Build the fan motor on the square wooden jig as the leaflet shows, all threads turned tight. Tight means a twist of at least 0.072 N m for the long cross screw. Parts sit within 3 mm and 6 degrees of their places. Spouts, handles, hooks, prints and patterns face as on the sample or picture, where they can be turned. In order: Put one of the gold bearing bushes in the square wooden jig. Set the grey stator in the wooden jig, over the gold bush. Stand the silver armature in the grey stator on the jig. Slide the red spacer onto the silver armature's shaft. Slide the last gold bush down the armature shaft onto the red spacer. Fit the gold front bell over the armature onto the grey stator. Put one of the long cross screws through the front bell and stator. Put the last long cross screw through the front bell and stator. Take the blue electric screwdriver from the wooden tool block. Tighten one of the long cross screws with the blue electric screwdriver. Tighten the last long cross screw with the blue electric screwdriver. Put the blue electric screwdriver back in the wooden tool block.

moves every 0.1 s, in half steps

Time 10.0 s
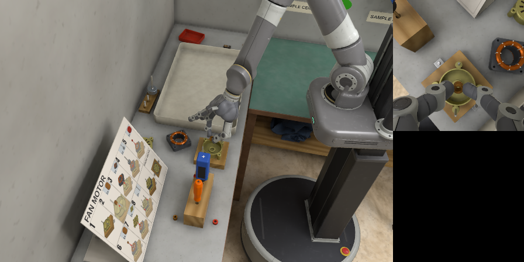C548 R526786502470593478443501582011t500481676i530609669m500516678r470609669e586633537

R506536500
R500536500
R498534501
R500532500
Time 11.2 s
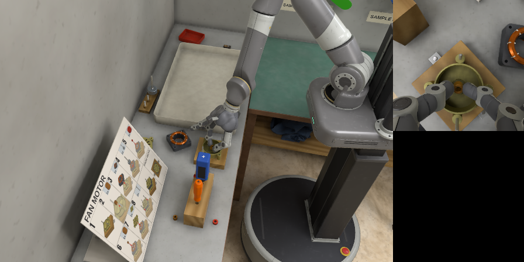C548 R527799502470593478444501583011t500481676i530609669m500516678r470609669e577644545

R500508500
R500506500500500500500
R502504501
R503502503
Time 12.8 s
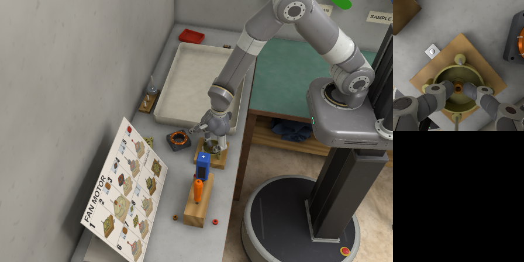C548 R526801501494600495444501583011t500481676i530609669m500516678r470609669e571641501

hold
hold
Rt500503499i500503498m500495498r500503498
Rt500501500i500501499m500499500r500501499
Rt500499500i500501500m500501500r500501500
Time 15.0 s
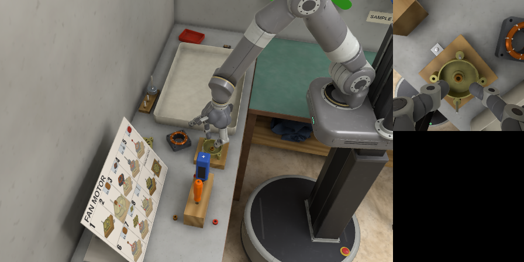C548 R526789502494600495444500583028t500474677i530612668m500526680r470612668e580634498

R500470500i500509492m500495498r500509492
R500486500i500509492r500509492
Ri500508493m500498500r500508493
hold
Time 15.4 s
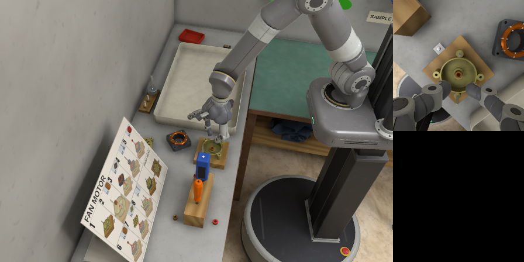C548 R527785502494600495444501583021t500477676i530622659m500521678r470622659e583632498

Ri500503498r500503498
Rt500499501i500501500m500501501r500501500
Rt500487505i500494505m500514504r500494505
Rt500463507i500482513m500538506r500482513
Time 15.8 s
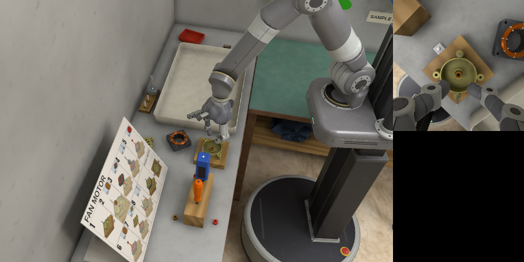C548 R527785502494600495444501583034t500471679i530621660m500528681r470621660e583632498

Rt500445503i500472518m500548504r500472518
Rt500441495i500473515m500549497r500473515
Rt500460493m500534494
Ri500491504m500523494r500491504
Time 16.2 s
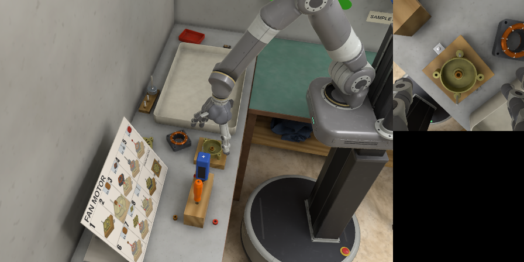C548 R527785502494600495444501583147t500412678i530593677m500582681r470593677e583632498

hold
hold
R496482501t500504498i500493500m500495499r500493500
R489468505500502500500t500510499i500487500m500488500r500487500
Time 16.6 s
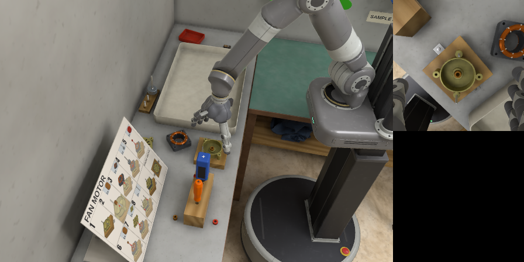C548 R526782502494600495444501583151t500412677i530586678m500586679r470586678e584631498

R470470512499504502500t500510499i500488500r500488500
R446480523499504502500t500509499i500488500m500489499r500488500
R424496532500506500500t500508499i500488500m500490499r500488500
R413510537500510500500t500507500i500488500m500489500r500488500
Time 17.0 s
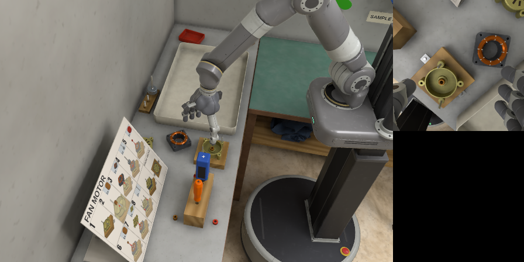C548 R513779507493600495448501585125t500423676i530570678m500571678r470570678e581633499

R413520537502510499500t500507500i500488500m500488500r500488500
R419526535503508497500t500507500i500495500m500495500r500495500
R431532528503506495500t500508500i500495500m500495500r500495500
R448536521503504497500t500509500m500496500
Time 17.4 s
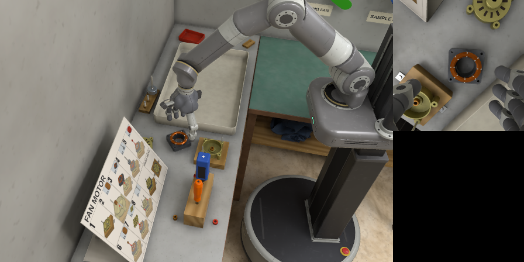C548 R496786515496600497453501588109t500431676i530562678m500563678r470562678e568645500

R468532513504502499500t500501500i500498500m500498500r500498500
R485522506502502499500t500510500i500492500m500492500r500492500
R494512502t500504500i500499500m500498500r500499500
Rt500503500
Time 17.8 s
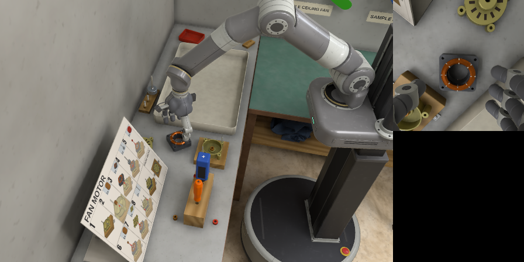C548 R493790516497600498454500589097t500438676i530557678m500558678r470557678e562651499

Rt500501499m500502500
hold
R502502499
R500516500
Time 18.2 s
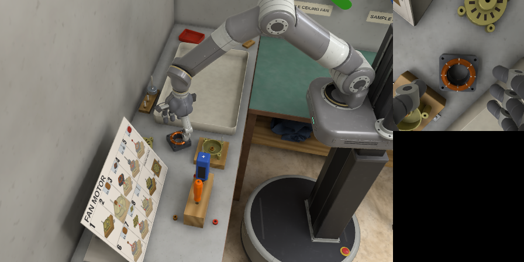C548 R493791516497600498454500589097t500439676i530559678m500559678r470559678e562651499

R500532500
R498548501
R500556500
R500550500
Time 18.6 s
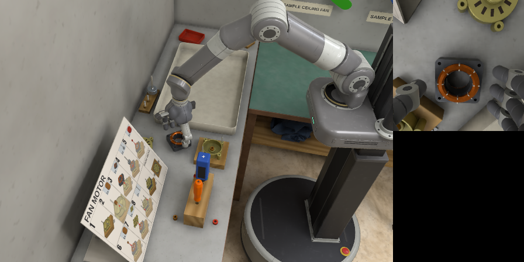C548 R493801516497600498454500589097t500439675i530559678m500559678r470559678e558657500

R500540500
R500528500
R500520500
hold
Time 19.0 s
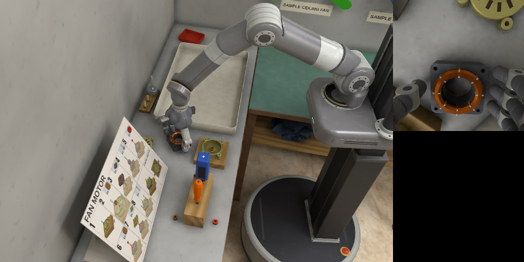C548 R493807516497600498454500589097t500439675i530559678m500559678r470559678e555662500

R500502500
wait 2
Rt500505500i500496500m500496500r500496500
Rt500506500i500495500m500495500r500495500
Ri500495500m500495500r500495500
